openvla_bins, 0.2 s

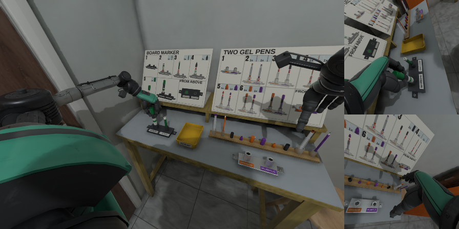R 382 6 379, 10 81 58, 71 -47 53, 96, tips 15 -12 123, 21 106 124, 4 106 125, -13 107 122, -28 104 102. L -101 -1 691, 9 81 57, -100 9 3, 12, tips 15 -33 124, 25 -60 125, 6 -60 125, -10 -40 61, -21 -40 55. Base. Camera 492, -10 -81 -58

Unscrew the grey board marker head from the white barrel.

128 128 128 128 128 128 255 128 128 128 128 128 128 128 128 128 128 128 128 128 128 128 128 129 128 120 65 83 1 128 128 128 128 128 128 128 128 128 128 128 127 127 128 127 128 128 128
